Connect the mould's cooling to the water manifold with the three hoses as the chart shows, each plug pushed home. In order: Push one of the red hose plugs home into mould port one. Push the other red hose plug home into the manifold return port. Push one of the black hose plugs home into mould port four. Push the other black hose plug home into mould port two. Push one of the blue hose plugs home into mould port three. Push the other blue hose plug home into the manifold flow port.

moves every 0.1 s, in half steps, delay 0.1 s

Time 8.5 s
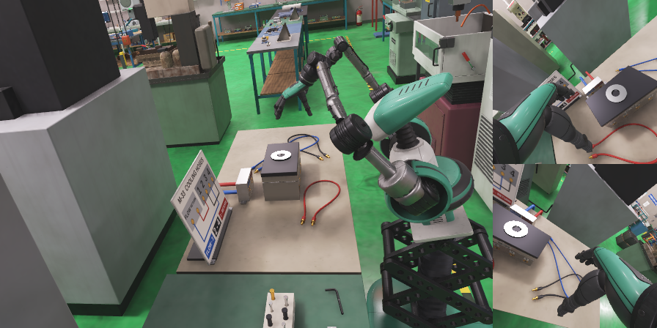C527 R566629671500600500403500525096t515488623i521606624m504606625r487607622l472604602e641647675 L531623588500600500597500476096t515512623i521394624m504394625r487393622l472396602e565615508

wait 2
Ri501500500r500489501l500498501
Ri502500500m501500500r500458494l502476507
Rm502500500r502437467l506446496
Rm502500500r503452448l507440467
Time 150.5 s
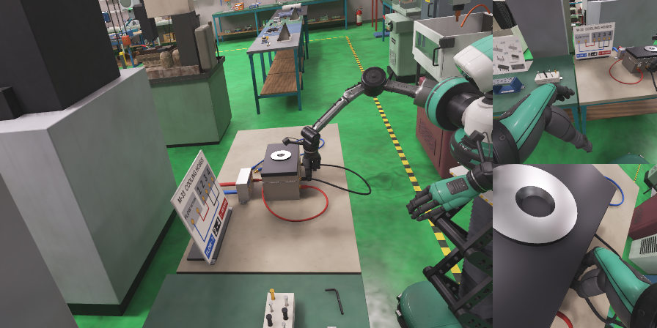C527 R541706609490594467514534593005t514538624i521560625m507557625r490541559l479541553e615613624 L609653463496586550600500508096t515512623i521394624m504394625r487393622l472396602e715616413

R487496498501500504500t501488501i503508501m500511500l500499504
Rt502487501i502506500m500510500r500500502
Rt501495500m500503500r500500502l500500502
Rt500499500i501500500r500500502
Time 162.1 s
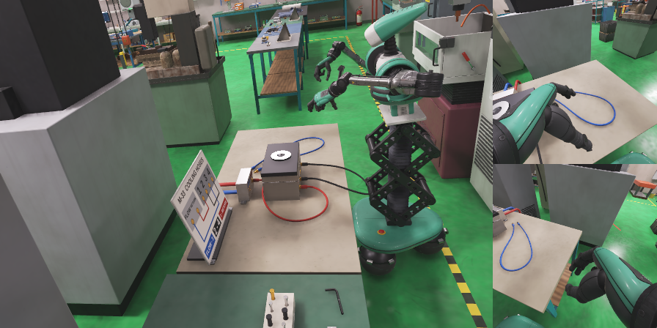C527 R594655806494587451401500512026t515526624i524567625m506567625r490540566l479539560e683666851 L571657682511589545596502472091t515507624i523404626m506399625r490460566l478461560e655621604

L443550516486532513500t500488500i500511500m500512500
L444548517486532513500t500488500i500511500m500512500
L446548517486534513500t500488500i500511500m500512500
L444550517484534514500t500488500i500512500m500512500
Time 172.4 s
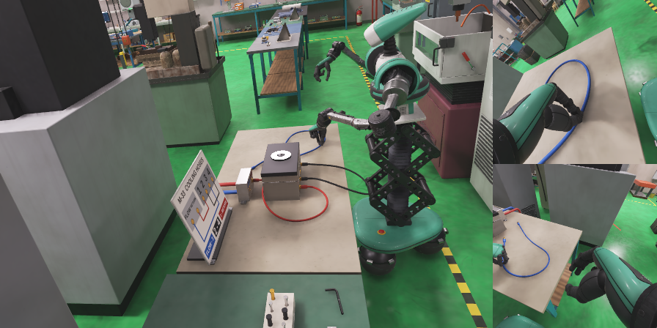C527 R594655806494587451401500512026t515526624i524567625m506567625r490540566l479539560e683666851 L572713710500600500533500406000t514462625i522457623m508452626r490457556l478458551e623657617

hold
hold
Lt502486495i500499500m498504497r500501501l500500501
Lt501498498i502489503m499493499r500501502l501502503
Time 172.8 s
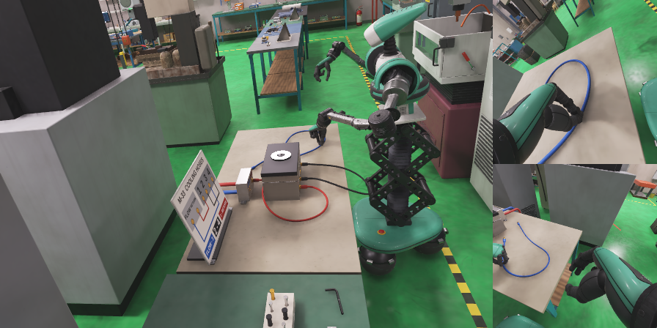C527 R594655806494587451401500512026t515526624i524567625m506567625r490540566l479539560e683666851 L572713710500600500533500406000t514462625i522457623m508452626r490457556l478458551e623657617

Lt501510499i502478503m500483500r500503506l501502507
Lt501513500i502478502m500482500r500502506l501502507
Li501480499
Li500485499r500500502
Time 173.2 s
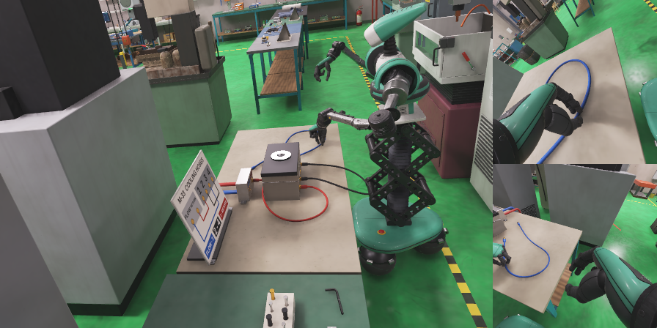C527 R594655806494587451401500512026t515526624i524567625m506567625r490540566l479539560e683666851 L572713710500600500533500406020t515472624i524439625m507434625r490460562l479461558e623657617

Li499489499r500500502l500500501
Lr500500502
L500480500r500500502
L500454500i501500501
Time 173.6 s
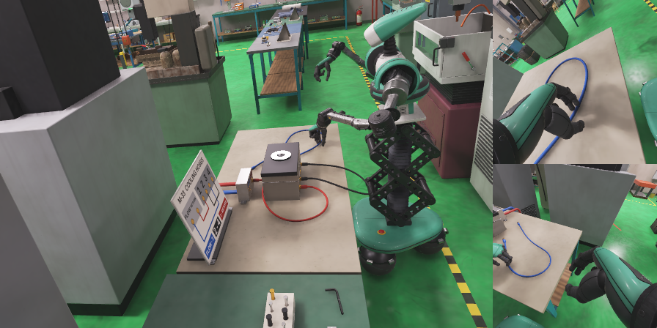C527 R594655806494587451401500512026t515526624i524567625m506567625r490540566l479539560e683666851 L572713710501600500533500406031t515475625i523426624m506432625r490460565l479461559e623657617

L500454500i501504501
Li501506501
hold
hold
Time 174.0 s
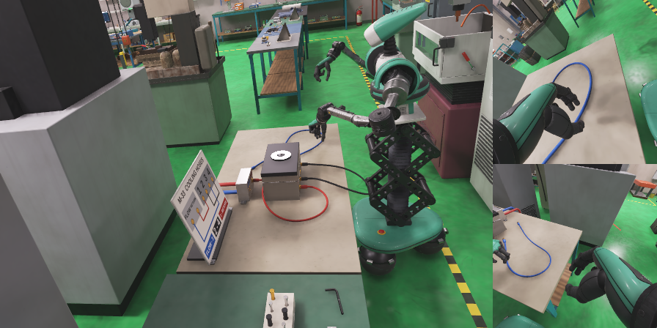C527 R594655806494587451401500512026t515526624i524567625m506567625r490540566l479539560e683666851 L572706710500600500533500406029t515475625i524430625m507432625r490460566l479461559e622655616

R502468499 L498466501
R502436499 L497432499
R503422501 L489408492
R503426501 L482402486
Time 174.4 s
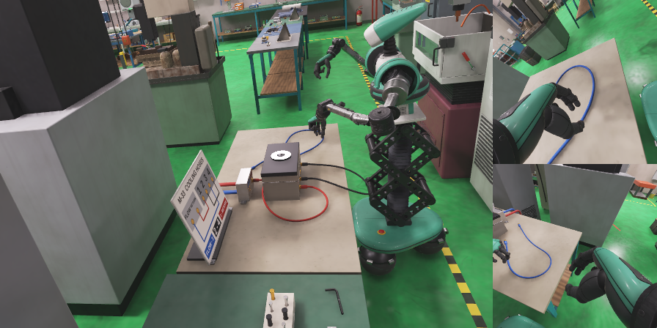C527 R594646806494587451401500512026t515526624i524567625m506567625r490540566l479539560e680658855 L571697710500600500533500406029t515475625i524431625m507432625r490460566l479461559e621652616

R502438499 L476396482
R502454499 L475400481
R500474500 L477410484
L481422487
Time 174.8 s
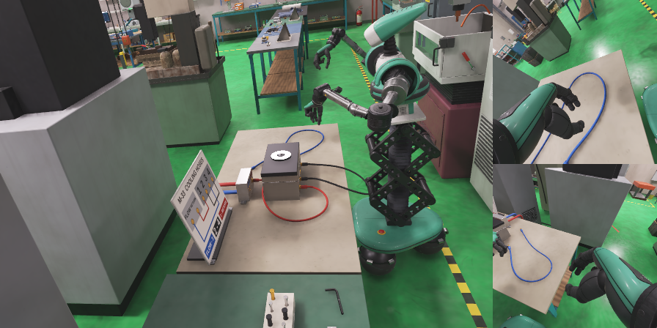C527 R595635806494587451401500512026t515526624i524567625m506567625r490540566l479539560e679648857 L567676706500600500533500406028t515475625i524431625m507432625r490460566l479461559e618648617

L485438487
L489454490
L493476494
L497492499
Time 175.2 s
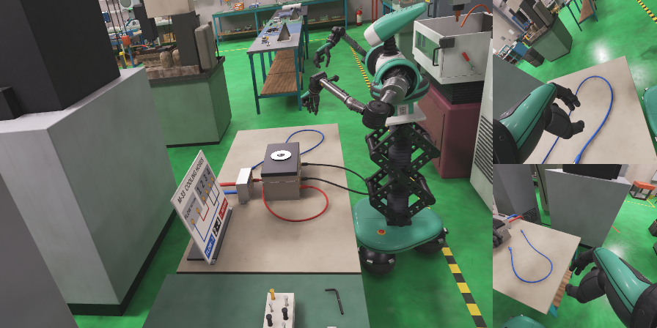C527 R594634806494587451401500511026t515526624i524567625m506567625r490540566l479539560e679648857 L564664704500600500533500406028t515475625i524431625m507432625r490460566l479461559e615646618

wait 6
L500500500
hold
hold
L500500500 B499499496
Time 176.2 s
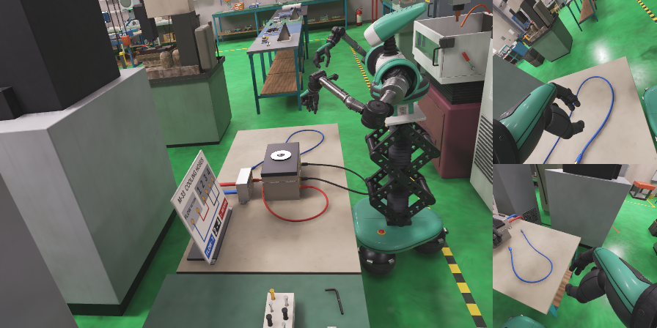C527 R594634806494587451401500511026t515526624i524567625m506567625r490540566l479539560e679648857 L564664704500600500533500406028t515475625i524431625m507432625r490460566l479461559e615646618

B496494486
B492488472
B487482457
B483478444
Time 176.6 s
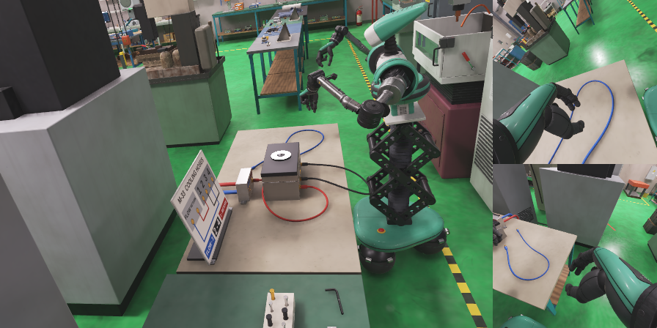C527 R604634815491587451402501519026t515526624i524567625m506567625r490540566l479539560e692648861 L565664716501600501526500403028t515475625i524431625m507432625r490460566l479461559e611646627

R507498505 B480474435
B478472429
B478472427
B478472428
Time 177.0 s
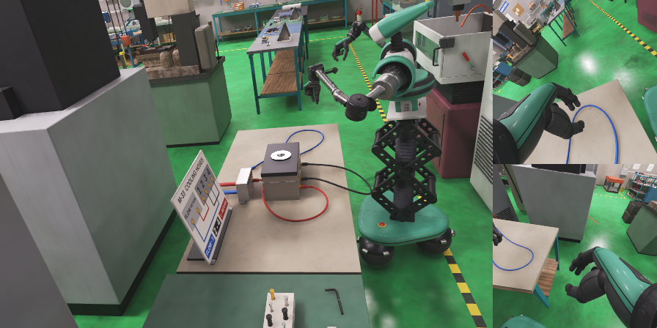C527 R634634838481587454408500538026t515526624i524567625m506567625r490540566l479539560e729648864 L576664749500600500506500400028t515475625i524431625m507432625r490460566l479461559e602646652

B480474433
B482477441
B486481453
B490486467
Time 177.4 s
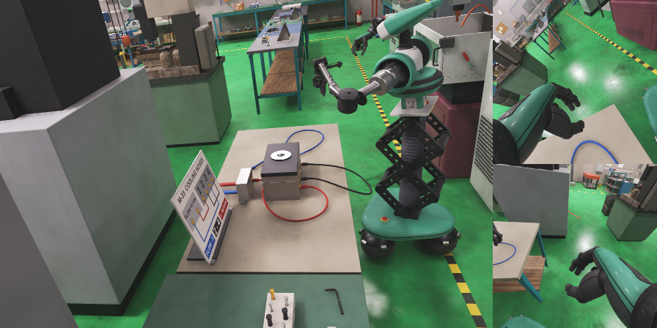C527 R663634852473587458416500554026t515526624i524567625m506567625r490540566l479539560e761648861 L591663774500600500489500401028t515475625i524431625m507432625r490460566l479461559e599646674

R494500498500500500500 B495493482
hold
hold
R497498498
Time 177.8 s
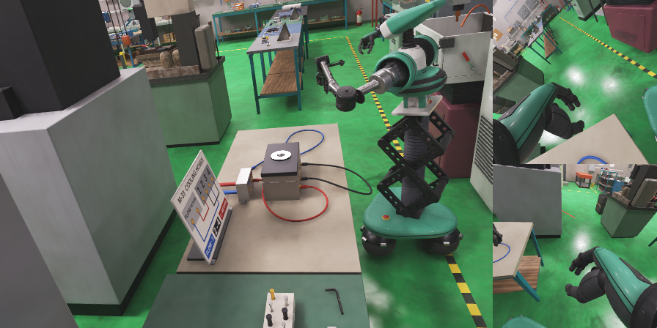C527 R668634853472587459417500556026t515526624i524567625m506567625r490540566l479539560e766648860 L593664778500600500485500401028t515475625i524431625m507432625r490460566l479461559e599646678

hold
hold
hold
hold
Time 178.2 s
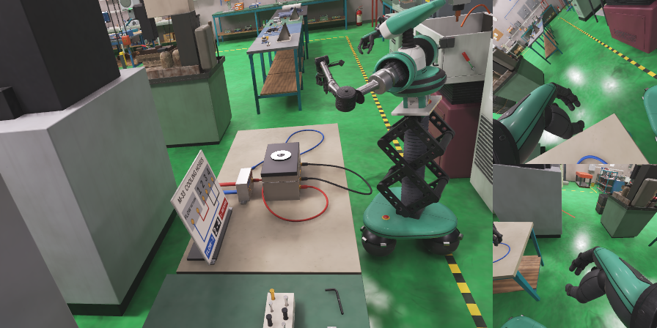C527 R668634853472587459417500556026t515526624i524567625m506567625r490540566l479539560e766648860 L593664778500600500486500401028t515475625i524431625m507432625r490460566l479461559e599646678

hold
R498506499 L500506500e499514504
R499520502e486532505 L500520500e497536508
R500538503498500499500e476558509 L499538502498500499500e494560511
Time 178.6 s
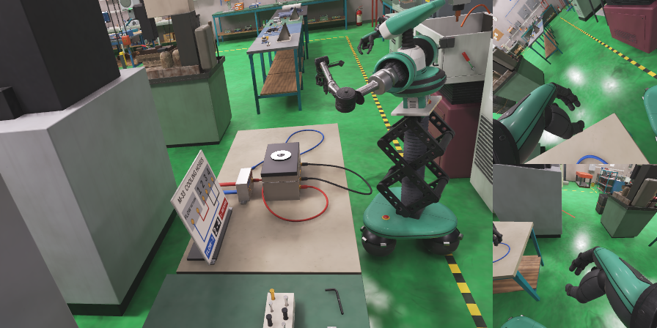C527 R668636853472587459417500556026t515526624i524567625m506567625r490540566l479539560e765651860 L593666778500600500486500401028t515475625i524431625m507432625r490460566l479461559e599649678

R498552503e474574508 L499552502e494572511
R496554502e475576506 L499556502e497570508
R498548499e478566506 L500548500e495562506
R501542498e481560508 L501540498e492558507
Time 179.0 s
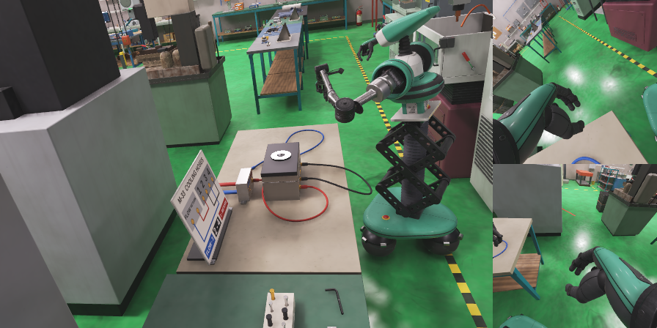C527 R667647854472586458417501556026t515526624i524567625m506567625r490540566l479539560e760667862 L593677778501600499486499401028t515475625i524431625m507432625r490460566l479461559e598664680

R504540498e480558510 L501538498e491560508
R503532500e480552513 L500532500e490560510
R503516500502500501500e483534512 L500516500e490548513
R502502497e491512508 L501500498502500501500e496526509
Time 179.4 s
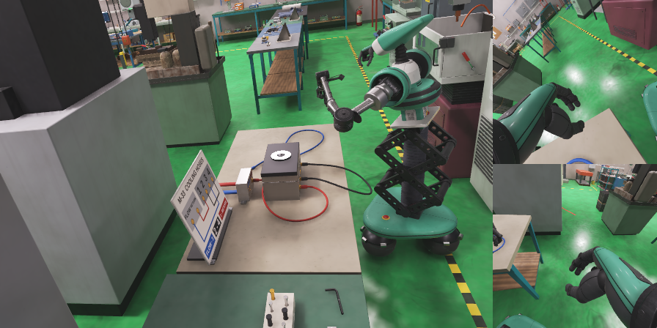C527 R667654854472587459418500557026t515526624i524567625m506567625r490540566l479539560e756678864 L593684778501600499486500401028t515475625i524431625m507432625r490460566l479461559e596676682

R502496497 Le500506503
hold
hold
hold
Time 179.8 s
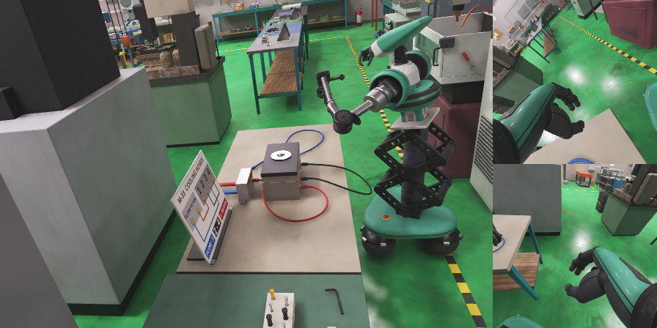C527 R668653853472587459417500556026t515526624i524567625m506567625r490540566l479539560e756677864 L593683778500600500486500401028t515475625i524431625m507432625r490460566l479461559e596676682

E507500
E527499
E558497
E591496
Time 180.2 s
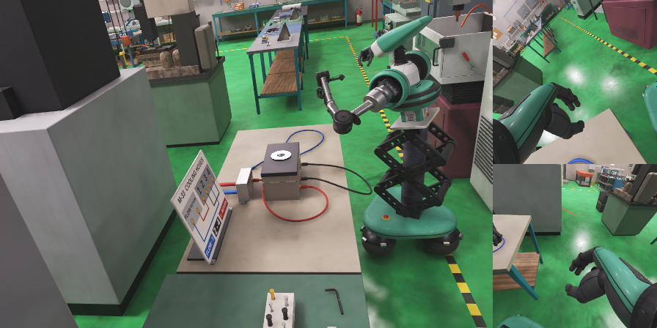C527 R668653853472587459417500556026t515526624i524567625m506567625r490540566l479539560e756677864 L593683778500600500486500401028t515475625i524431625m507432625r490460566l479461559e596676682

E621495
E641494
E650494
E647494
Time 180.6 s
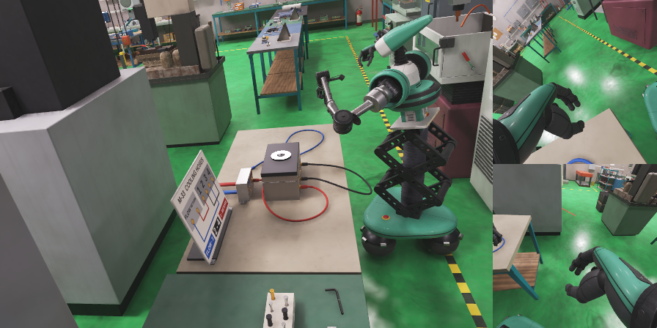C527 R668653853472587459417500556026t515526624i524567625m506567625r490540566l479539560e756677864 L593683778500600500486500401028t515475625i524431625m507432625r490460566l479461559e596676682

E632494
E606495
E572497
hold
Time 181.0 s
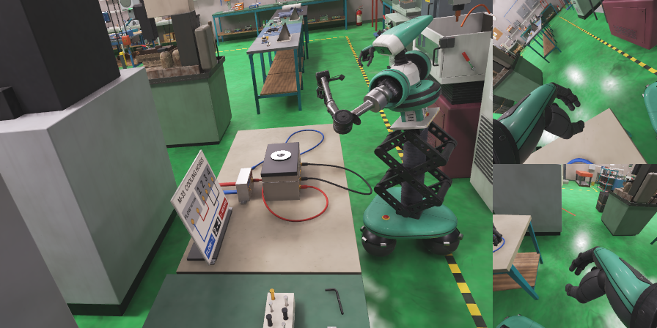C527 R668653853472587459417500556026t515526624i524567625m506567625r490540566l479539560e756677864 L593683778500600500486500401028t515475625i524431625m507432625r490460566l479461559e596676682

hold
hold
hold
hold
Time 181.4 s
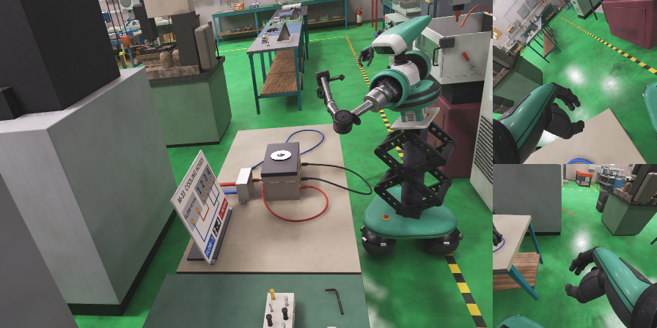C527 R668653853472587459417500556026t515526624i524567625m506567625r490540566l479539560e756677864 L593683778500600500486500401028t515475625i524431625m507432625r490460566l479461559e596676682

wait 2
L484500475500488500500
L467500447501478498500
L458500428501470498500
L453500423501468498500
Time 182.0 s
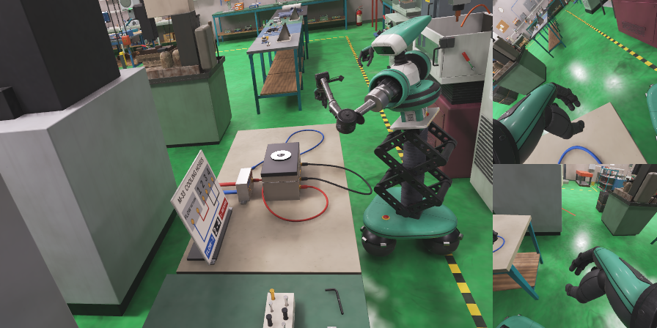C527 R668654853472587459417500556026t515526624i524567625m506567625r490540566l479539560e756678864 L587683769501600500499500400028t515475625i524431625m507432625r490460566l479461559e601670671

L459498432500472500500
R502500501 L468498450499478502500e568334434
L474498458499480502500e562362465
L471496455500478500500
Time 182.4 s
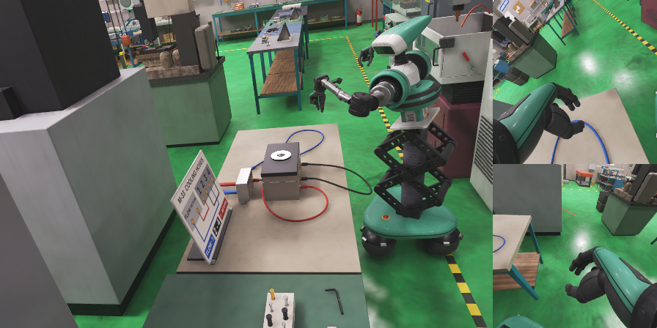C527 R668654853472587459417500556026t515526624i524567625m506567625r490540566l479539560e756678864 L580683757501600500517500401028t515475625i524431625m507432625r490460566l479461559e614641656

L464500444500476500500
L454500427500468500500
L447500413500464500500
L446500410500462500500
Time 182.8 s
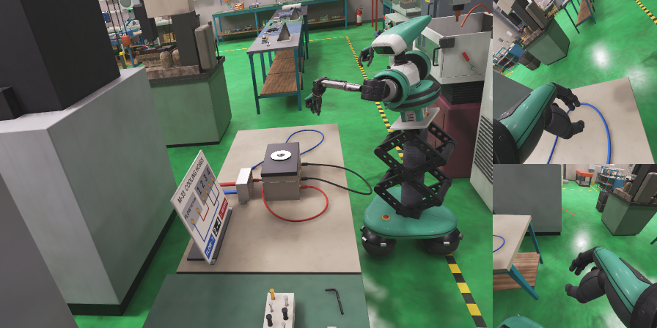C527 R668653853472587459417500556026t515526624i524567625m506567625r490540566l479539560e756678864 L571683743501600501538501407028t515475625i524431625m507432625r490460566l479461559e627629652

L446500412498462499500
L446500412499462498500
L448500413498462499500
L449502413498460499500
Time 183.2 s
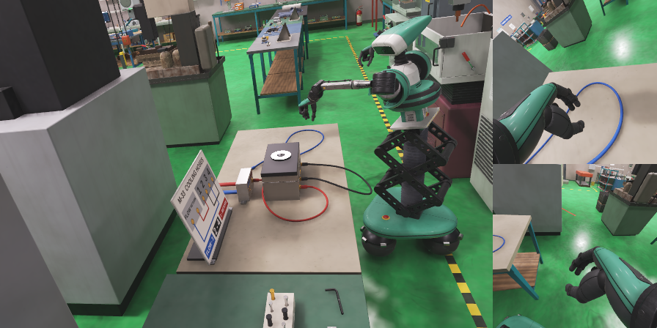C527 R668654853472587459417500556026t515526624i524567625m506567625r490540566l479539560e756678864 L559683725502600502562500422028t515475625i524431625m507432625r490460566l479461559e635624650

L452500420500460500500e521472508
L459500430500462500500
L468502445498462499500
L476504460498462499500
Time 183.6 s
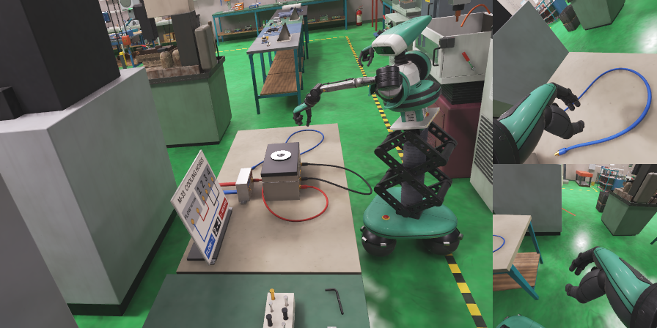C527 R668654853472587459417500556026t515526624i524567625m506567625r490540566l479539560e756678864 L550683710502600502582500443028t515475625i524431625m507432625r490460566l479461559e639619652

L483504470500462500500
L489504480500462500500
L492504485500462500500e503462528
L492506485500462500500e500478516
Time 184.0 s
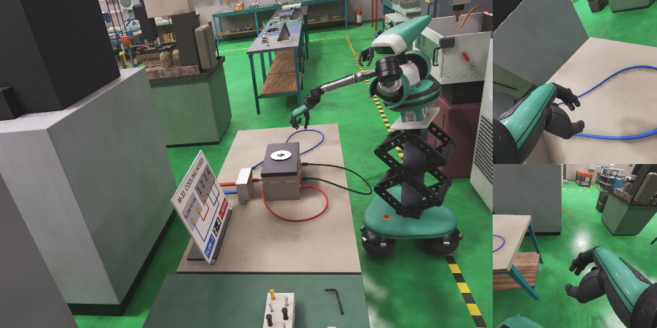C527 R668654853472587459417500556026t515526624i524567625m506567625r490540566l479539560e756678864 L547684705501600503595500468028t515475625i524431625m507432625r490460566l479461559e640610658

L492506485500462500500e498492508
L492506485500460500500e494500500
L492506485500460500500e491508495
L492504485502460501500e489502501
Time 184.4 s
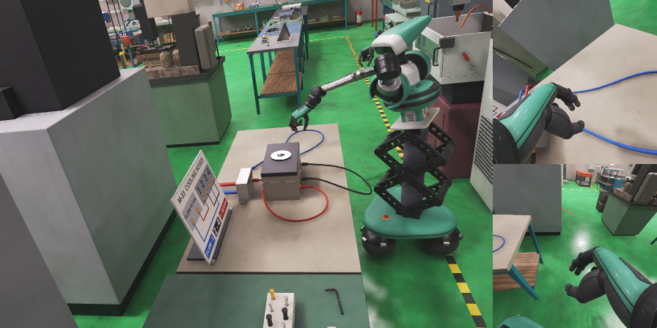C527 R668653853472587459417500556026t515526624i524567625m506567625r490540566l479539560e756678864 L545686702500600503600500496028t515475625i524431625m507432625r490460566l479461559e639610658

L492506485502462501500e487492511
L492506485500462500500e484502506
L491506487500462500500e480512498
L491506487501460498500
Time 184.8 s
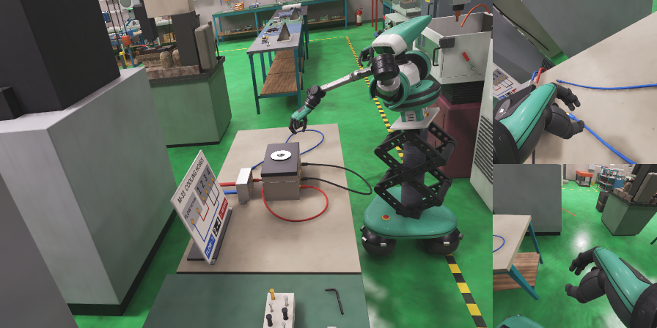C527 R668654853472587459417500556026t515526624i524567625m506567625r490540566l479539560e756678864 L543687699498600504597501524028t515475625i524431625m507432625r490460566l479461559e635611659

L492506483501460498500
L492506485500462500500
L492504485500462500500
L492506485500462500500
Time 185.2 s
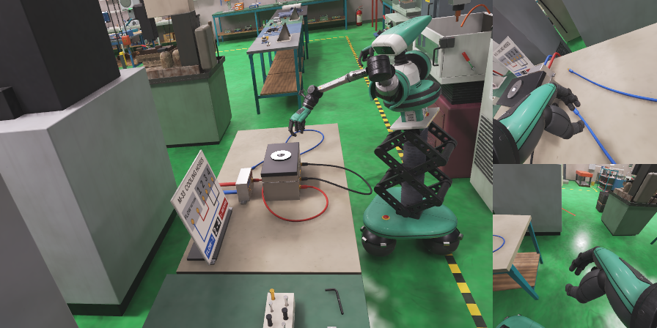C527 R668654853472587459417500556026t515526624i524567625m506567625r490540566l479539560e756678864 L541688696498600504586500551028t515475625i524431625m507432625r490460566l479461559e630611661

L492506485500462500500
L492506485500460500500
L492506485500460500500
L492506485500462500500e472500519
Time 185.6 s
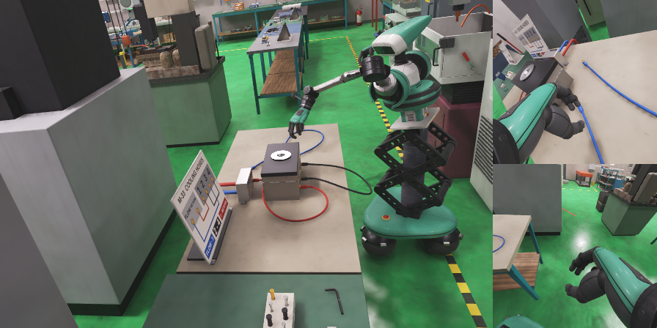C527 R668654853472587459417500556026t515526624i524567625m506567625r490540566l479539560e756678864 L539689693496600503568500573028t515475625i524431625m507432625r490460566l479461559e625611664

L492506485500462500500e471500521
L492506483500462500500
L492506485500462500500
L492504485500462500500
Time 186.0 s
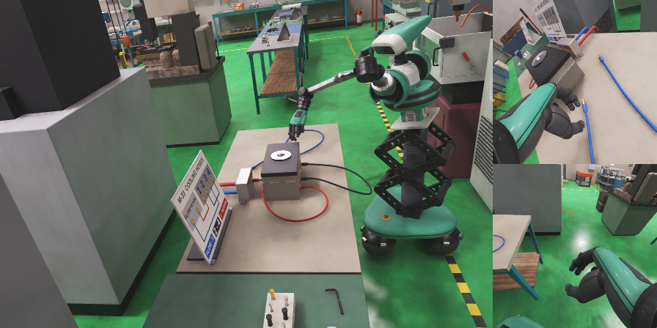C527 R668654853472587459417500556026t515526624i524567625m506567625r490540566l479539560e756678864 L537691690495600502545500589028t515475625i524431625m507432625r490460566l479461559e619612668

L492506485500460500500
L492506483500460500500
L492506483500462500500e473506522
L492504485500462500500
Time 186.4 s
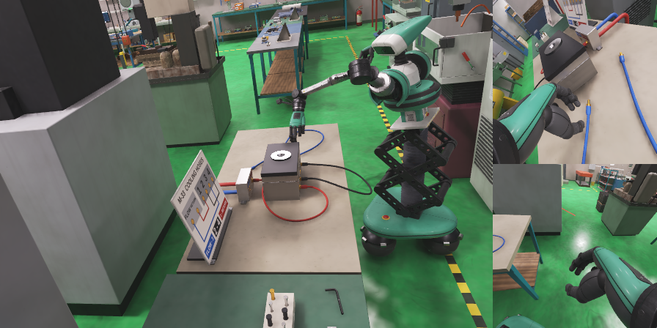C527 R668654853472587459417500556026t515526624i524567625m506567625r490540566l479539560e756678864 L536692686494600501518500598028t515475625i524431625m507432625r490460566l479461559e613614672

L492504485500462500500
L492506485500462500500
L493504488499470502500
hold
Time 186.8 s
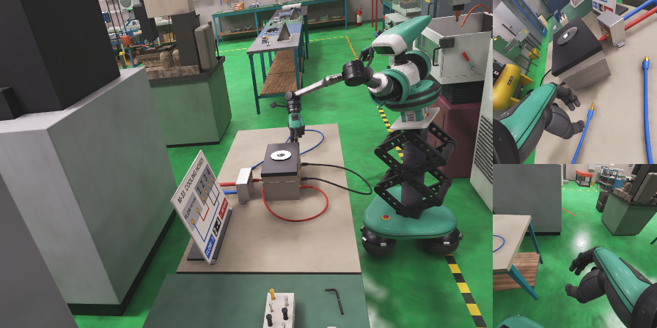C527 R668654853472587459417500556026t515526624i524567625m506567625r490540566l479539560e756678864 L534693684494600499492500600028t515475625i524431625m507432625r490460566l479461559e608617676

L501500498500496500500
hold
hold
L496502493500486500500
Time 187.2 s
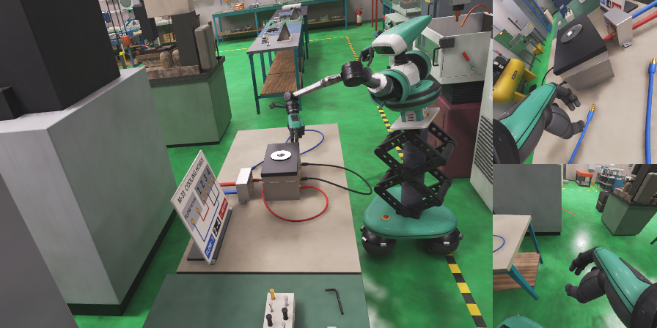C527 R668654853472587459417500556026t515526624i524567625m506567625r490540566l479539560e756678864 L534693684494600499490500600028t515475625i524431625m507432625r490460566l479461559e607617676

L491504487500468500500
L490506485500460500500
L492508485500462500500
L495514488499462502500
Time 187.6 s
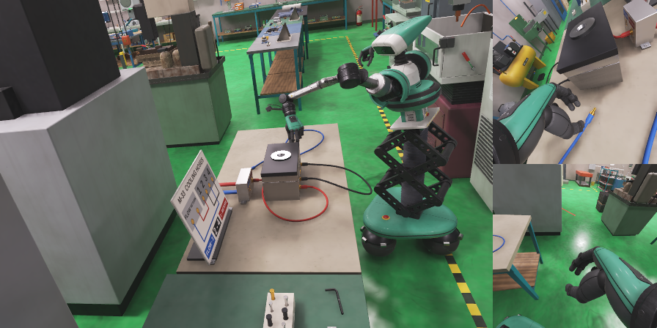C527 R668654853472587459417500556026t515526624i524567625m506567625r490540566l479539560e756678864 L532694681494600498466500594028t515475625i524431625m507432625r490460566l479461559e602620680

L496520491499462502500
L496528493499462502500
L497536495500462500500
L499538498500466500500
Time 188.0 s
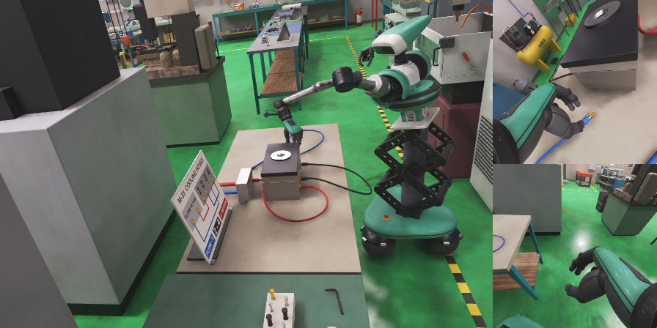C527 R668654853472587459417500556026t515526624i524567625m506567625r490540566l479539560e756678864 L531700680494600496441500581028t515475625i524431625m507432625r490460566l479461559e597626685

L501534498500472500500
L501526498499478502500
L500518500499484502500
L500510500500490500500
